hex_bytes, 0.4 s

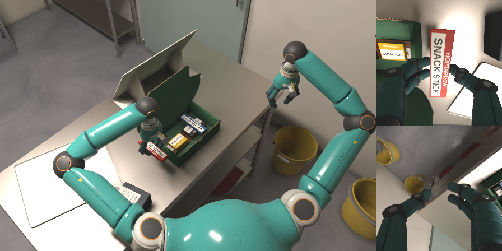R 343 902 809, 3 100 1, -99 4 -15, 28, tips 0 -23 146, 12 22 147, -12 22 147. L -130 1024 682, 1 100 0, -67 0 -74, 29, tips 0 24 145, 12 -22 146, -12 -22 146. Base. Camera 1158, 0 79 61, 100 0 0

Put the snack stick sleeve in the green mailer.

800800800800800800C748008008008008008008008008007AF3078AA8097F7818E3E800800800800800800800800800800800800
